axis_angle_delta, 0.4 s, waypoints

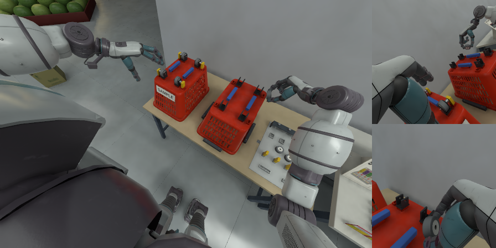R 714 -153 321, 8 48 -88, 97 16 18, 26, tips 21 26 153, 22 88 155, 8 56 78. L 481 430 417, 31 -29 -91, -68 60 -42, 119, tips 21 14 152, 30 -130 154, 6 -130 154. Base. Camera 107 30 809, 43 23 -87, 47 -88 0

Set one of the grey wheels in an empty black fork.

right position: 3.4 6.3 3.7; rotation: 0.81 0.32 -0.48 17.2; gripper: 1.1; thumb: 0.1 1.6 -0.3; index: 0.3 -1.7 -0.3; middle: 0.0 0.0 0.0
left position: 0.0 0.0 0.0; rotation: -0.87 -0.48 -0.06 0.1; index: 0.0 0.0 0.0; middle: 0.0 0.0 0.0
